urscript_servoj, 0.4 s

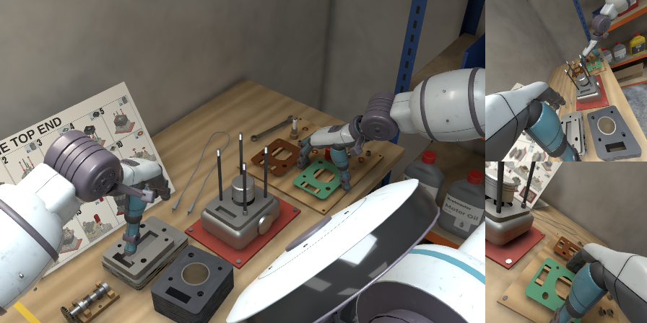R joints 50 114 -36 119 87 -25 22, 589 -563 848, 2 -1 -100, 100 8 2, 113, tips 21 -9 153, 30 125 154, 6 125 155. L joints 132 38 -74 119 89 -70 23, 616 -49 1042, 1 0 -100, -49 87 -1, 119, tips 21 14 152, 30 -130 154, 6 -130 154. Torso joints 285. Base. Camera -30 322 1786, 55 -53 -65, -70 -71 -1
servoj([0.8770, 1.9928, -0.6323, 2.0691, 1.5191, -0.4396, 0.3866]) # right
rq_move(13) # right
set_thumb([0.021, -0.009, 0.153]) # right
set_index([0.030, 0.125, 0.154]) # right
set_middle([0.006, 0.125, 0.155]) # right
servoj([2.3006, 0.6688, -1.2919, 2.0807, 1.5558, -1.2245, 0.4046]) # left
rq_move(0) # left
set_thumb([0.021, 0.014, 0.152]) # left
set_index([0.030, -0.130, 0.154]) # left
set_middle([0.006, -0.130, 0.154]) # left
set_torso([0.285])
set_base([0.000, 0.000, 0.0000])

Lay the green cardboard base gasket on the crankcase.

servoj([0.8774, 1.9926, -0.6340, 2.0686, 1.5185, -0.4377, 0.3854]) # right
rq_move(22) # right
set_thumb([0.021, -0.006, 0.153]) # right
set_index([0.030, 0.120, 0.155]) # right
set_middle([0.006, 0.122, 0.155]) # right
set_base([0.000, 0.000, 0.0001])
